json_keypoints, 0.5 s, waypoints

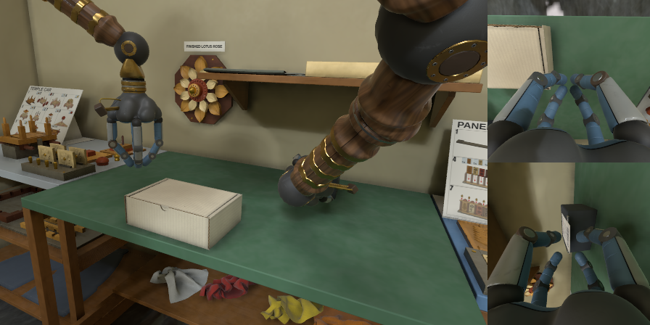R 966 -274 83, 98 1 -21, -15 71 -69, 47, tips 0 -34 179, 34 0 178, 0 33 179, -34 0 179. L 707 165 132, 0 0 -100, -70 72 0, 16, tips 0 18 179, 17 0 178, 0 -18 179, -17 0 179. Base. Camera 94 -394 360, 89 36 -27, 39 -92 4
{"right": {"points": [848.7, -275.3, 107.3, 971.3, -297.7, 105.8, 961.0, -250.2, 59.3], "thumb": [0.0, -33.6, 178.9], "index": [33.7, 0.0, 178.4], "middle": [0.1, 33.1, 178.6], "ring": [-33.5, -0.2, 178.6]}, "left": {"points": [707.6, 165.2, 252.3, 694.5, 178.1, 132.4, 719.7, 152.2, 132.3], "thumb": [0.0, 18.1, 179.0], "index": [17.5, -0.4, 178.4], "middle": [-0.2, -17.6, 178.6], "ring": [-17.4, -0.4, 178.7]}, "base": [0.0, 0.0, 0.000]}

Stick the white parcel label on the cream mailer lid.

{"right": {"points": [878.5, -275.7, 101.0, 1001.2, -298.0, 99.4, 990.6, -250.3, 52.6], "thumb": [0.0, -34.2, 178.6], "index": [34.0, 0.0, 178.6], "middle": [0.1, 33.5, 178.8], "ring": [-33.3, -0.2, 178.7]}, "left": {"points": [707.5, 165.5, 252.5, 694.3, 178.4, 132.5, 719.7, 152.4, 132.4], "index": [17.8, -0.4, 178.6], "middle": [-0.2, -18.0, 178.8], "ring": [-17.3, -0.4, 178.7]}, "base": [0.1, 0.0, 0.000]}
